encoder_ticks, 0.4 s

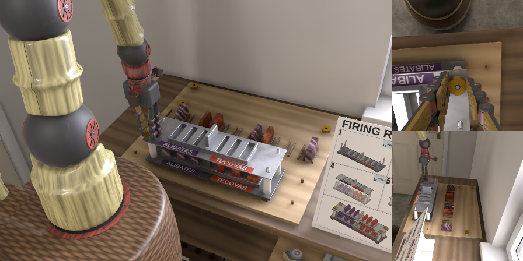R joints -16 10 46 105 0 18 -160, 439 116 129, 0 0 -100, 6 100 0, 27. Torso joints 324. Base. Camera -388 -516 956, 67 38 -63, 44 -90 -8
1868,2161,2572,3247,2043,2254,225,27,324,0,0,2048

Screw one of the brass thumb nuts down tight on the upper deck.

1868,2160,2573,3248,2044,2251,747,0,324,0,0,2048
